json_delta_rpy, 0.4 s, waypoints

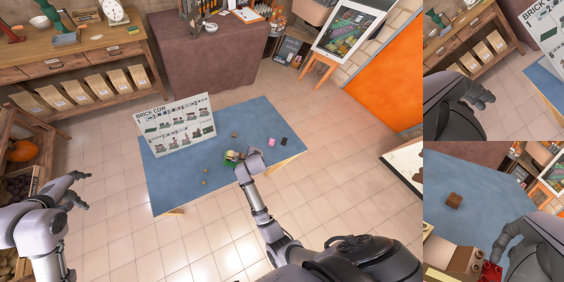R 410 -331 85, 4 3 -100, 68 -73 0, 11, tips 15 28 107, 22 64 109, 5 45 64, -12 43 56, -28 40 52. L 471 364 307, 0 0 -100, -100 0 0, 96, tips 15 12 123, 26 -105 124, 5 -106 125, -16 -106 122, -40 -102 103. Base. Head -23 62. Camera 220 -25 843, 43 -18 -88, -39 -92 0

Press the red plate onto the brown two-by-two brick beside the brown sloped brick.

{"right": {"position": {"x": -1.0, "y": 0.7, "z": -0.3}, "rotation": {"roll": -0.1, "pitch": 0.3, "yaw": 0.1}, "thumb": {"thumb_x": 1.0, "thumb_y": -0.6, "thumb_z": 0.1}, "index": {"index_x": 0.0, "index_y": 0.5, "index_z": 0.1}, "middle": {"middle_x": 0.0, "middle_y": 0.0, "middle_z": -0.1}, "ring": {"ring_x": 0.1, "ring_y": 0.0, "ring_z": -0.1}, "little": {"little_x": 0.2, "little_y": 0.1, "little_z": -0.1}}, "left": {"position": {"x": -0.6, "y": 0.9, "z": 0.6}, "rotation": {"roll": 0.1, "pitch": 0.0, "yaw": 0.0}}, "head": {"pan": 0.2, "tilt": 0.0}}
